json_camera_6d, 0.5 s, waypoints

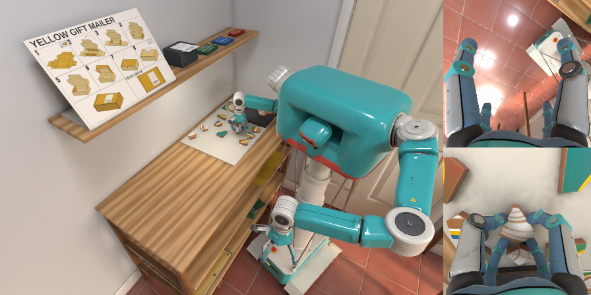R 111 -115 1547, 5 75 66, -6 -66 75, 39, tips 0 -26 123, 26 0 123, 0 27 123, -25 0 122. L 198 347 870, 5 75 66, -63 -49 60, 126, tips 0 73 123, 73 0 123, 0 -73 123, -73 0 123. Base. Camera 1797, -5 -75 -66
{"right": {"position": [0.111, -0.115, 1.547], "rotation": [-0.997, 0.081, -0.015, -0.064, -0.660, 0.748], "gripper": 0.039, "thumb": [0.000, -0.026, 0.123], "index": [0.026, 0.000, 0.123], "middle": [0.000, 0.027, 0.123], "ring": [-0.025, 0.000, 0.122]}, "left": {"position": [0.198, 0.347, 0.870], "rotation": [-0.771, 0.450, -0.450, -0.635, -0.489, 0.598], "gripper": 0.126, "thumb": [0.000, 0.073, 0.123], "index": [0.073, 0.000, 0.123], "middle": [0.000, -0.073, 0.123], "ring": [-0.073, 0.000, 0.123]}, "base": [0.000, 0.000, 0.000]}

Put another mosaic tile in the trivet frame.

{"right": {"position": [0.129, -0.171, 1.564], "rotation": [-0.896, 0.351, -0.273, -0.437, -0.583, 0.685], "gripper": 0.024, "thumb": [0.000, -0.014, 0.118], "index": [0.009, 0.000, 0.116], "middle": [0.000, 0.011, 0.117], "ring": [-0.011, 0.000, 0.116]}, "left": {"position": [0.198, 0.347, 0.870], "rotation": [-0.771, 0.451, -0.449, -0.634, -0.489, 0.599], "gripper": 0.126, "thumb": [0.000, 0.073, 0.123], "index": [0.073, 0.000, 0.123], "middle": [0.000, -0.073, 0.123], "ring": [-0.073, 0.000, 0.123]}, "base": [0.000, 0.000, 0.001]}
